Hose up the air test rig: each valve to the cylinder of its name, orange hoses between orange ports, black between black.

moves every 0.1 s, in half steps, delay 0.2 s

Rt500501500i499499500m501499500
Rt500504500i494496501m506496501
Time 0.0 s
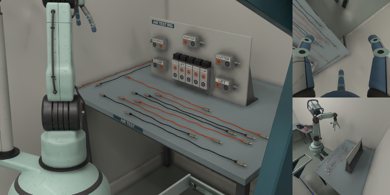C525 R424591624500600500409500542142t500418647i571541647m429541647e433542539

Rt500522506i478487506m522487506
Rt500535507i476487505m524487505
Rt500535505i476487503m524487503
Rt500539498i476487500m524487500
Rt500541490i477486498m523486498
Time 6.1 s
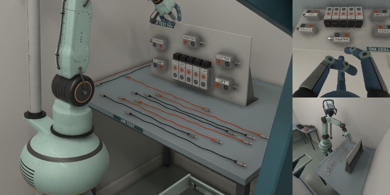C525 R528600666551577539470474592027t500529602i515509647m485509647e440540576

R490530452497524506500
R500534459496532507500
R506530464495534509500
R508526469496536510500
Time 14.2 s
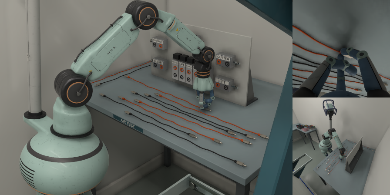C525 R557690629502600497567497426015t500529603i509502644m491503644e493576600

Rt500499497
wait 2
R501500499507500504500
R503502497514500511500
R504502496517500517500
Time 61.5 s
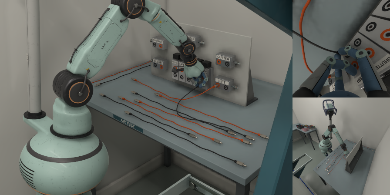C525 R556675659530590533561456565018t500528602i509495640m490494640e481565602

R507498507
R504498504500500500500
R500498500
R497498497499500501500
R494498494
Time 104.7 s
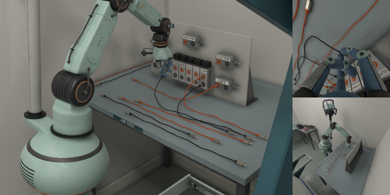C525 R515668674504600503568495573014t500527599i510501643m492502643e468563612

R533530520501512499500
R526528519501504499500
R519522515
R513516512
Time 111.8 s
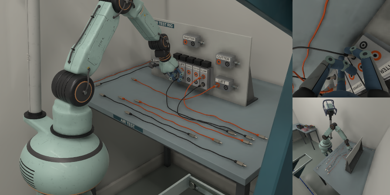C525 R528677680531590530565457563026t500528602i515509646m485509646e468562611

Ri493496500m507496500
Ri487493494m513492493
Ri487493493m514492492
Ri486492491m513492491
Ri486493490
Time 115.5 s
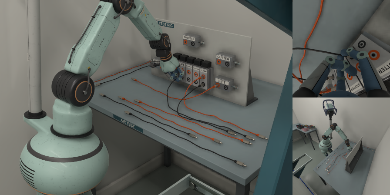C525 R529677681532590530565456562013t500528602i507503642m493503642e469563611

Ri506504500m496503500
Rm493504500
Ri507504499m493503499
Ri508504500m492504500
Rt500500501i505503503m495503503
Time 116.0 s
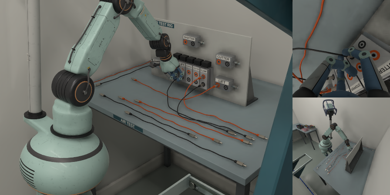C525 R529677681532590530565456562021t500528600i512506642m488506642e469563611

Ri501501503m499502503
Rt500500502i498499503m502500503
Rt500500502i498500502m502500502
hold
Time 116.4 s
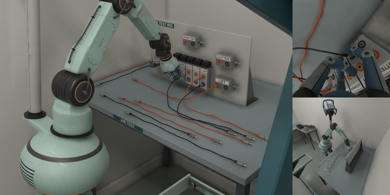C525 R529677681531590530565456562027t500528601i516508645m484508645e469563611

hold
Ri500500501
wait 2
R494488494
R487474490
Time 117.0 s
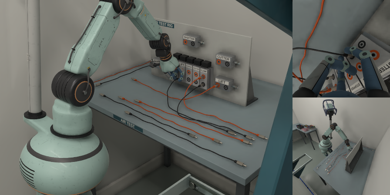C525 R529677681531590530565456562026t500528602i515509647m485508646e469563611

R477460486
R469456484499498501500
R457450487497486503500
R449452496494472506500
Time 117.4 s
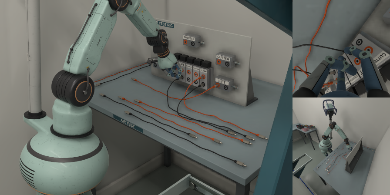C525 R524669678531590530564456563026t500528602i515509647m485508646e464557606

R448458505492466506500
R451470514492466506500
R455476521490466507500
R458482526490466507500
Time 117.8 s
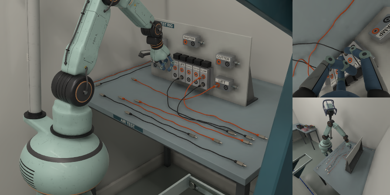C525 R513660679521592532549462578026t500528602i515509647m485508646e458552601

R463486531492466506500
R464488532492464503500
R467492532490464502500
R468496533490466502500
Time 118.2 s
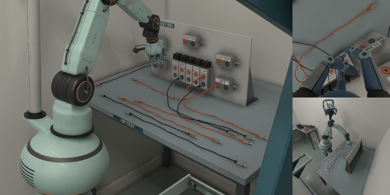C525 R503657685509595529527469591026t500528602i515509647m485508646e458553604

R471498536492466503500
R470500537490466502500
R471500539490466502500
R473502540490464502500
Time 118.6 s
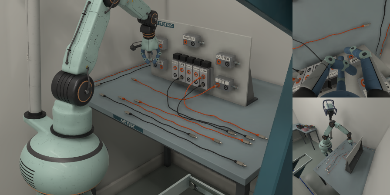C525 R496656693501597523503477597026t500528602i515509647m485508646e458557610

R473506540490466499500
R473508540491466497500
R473508543491466497500
R473512546491466497500
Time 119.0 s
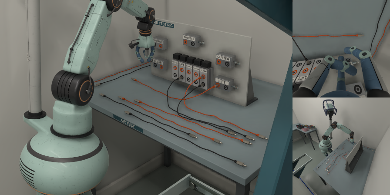C525 R490657701496599515476484596026t500528602i515509647m485508646e459563618

R471516547491466497500
R471520547491466495500
R471528550491466495500
R473536552493468496500
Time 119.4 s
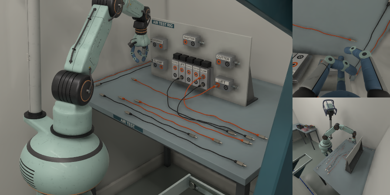C525 R484660711496600507452492587026t500528602i515509647m485508646e458572629

R478542543497478497500
R484544529499488499500
R490538516
R496530507
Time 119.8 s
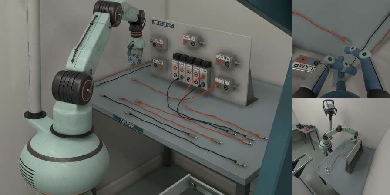C525 R479669720497600502437497577026t500528602i515509647m485508646e456583638

R500516503501500499500
R500506500
hold
hold
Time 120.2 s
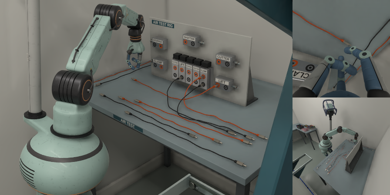C525 R478673721498600503436497577026t500528602i515509647m485508646e456585640

R498514496
R496530490
R495542487
R497546489
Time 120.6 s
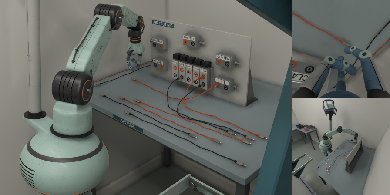C525 R478676720498600503436497577026t500528602i515509647m485508646e456585640

R498544493
R498538496
R499530499
R499524499
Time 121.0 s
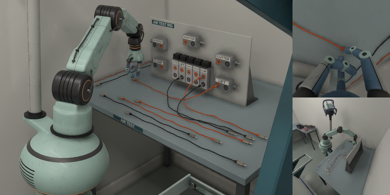C525 R477686718498600503437497577026t500528602i515509647m485508646e457587641

R500516500
R500508500
hold
R500502500
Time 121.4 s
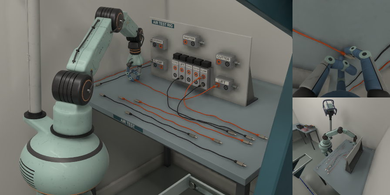C525 R477689718498600503437497577026t500528602i515509647m485508646e457589642

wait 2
Rm506497500
Ri494496500m511494494
Ri488493494m512494494
Ri488493493m512493493
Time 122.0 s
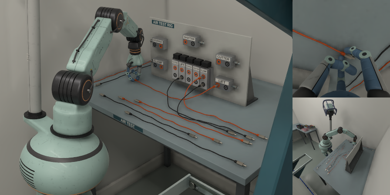C525 R477689718498600503437497577022t500528602i515508647m489506645e457589642

Rm511495493
R500500500500502500500m512497492
Ri493499496m512499493
Rt500500498
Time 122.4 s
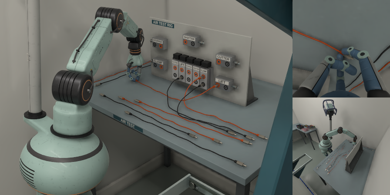C525 R477690718498600503437497578016t500528602i511503644m492500642e457589642

Rt500499497m511500495
Rm510500495
hold
hold
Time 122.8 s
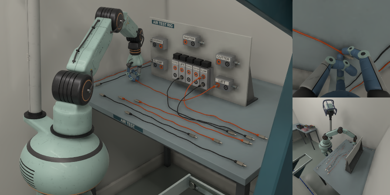C525 R477690718498600503437497578015t500527600i512503644m493500642e457589642

R500500503491500495500
R500502503484500488500
R497504503481500485500
R494502503483500486500
